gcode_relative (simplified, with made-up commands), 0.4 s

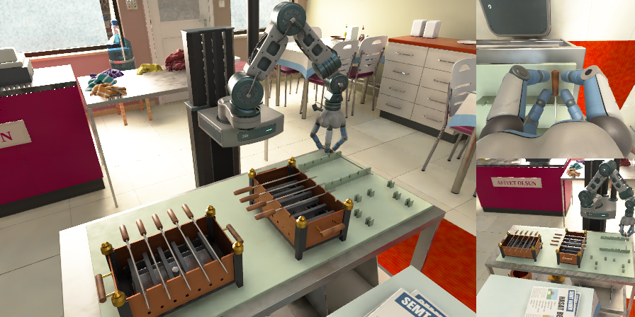R 333 275 46, 0 0 -100, 71 70 -1, 36, tips 0 -28 157, 27 0 157, 0 28 157, -27 0 157. Base. Camera 1155 -561 623, -78 40 -49, 48 88 -3

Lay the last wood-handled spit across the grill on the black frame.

G91 G1 X-0.2 Y-0.6 Z-6.5 A0.0 B0.0 C0.0 S30.5
M100 (thumb) 0.0 3.3 0.0
M100 (index) -4.3 0.0 0.1
M100 (middle) 0.0 -5.1 0.0
M100 (ring) 4.8 0.0 0.1
